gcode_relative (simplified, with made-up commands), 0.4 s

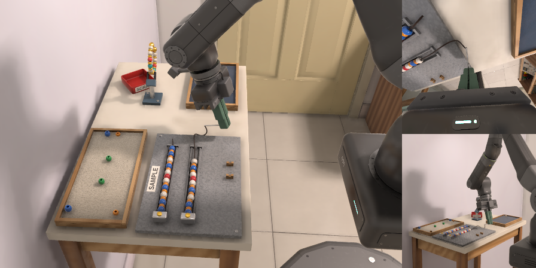R 441 -153 41, -32 12 -94, -34 -94 0, 1. Base. Camera 443 575 637, 6 -75 -66, -100 -7 0

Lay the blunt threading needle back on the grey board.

G91 G1 X-6.0 Y33.0 Z-2.2 A-0.5 B-0.6 C-21.0 S0.0
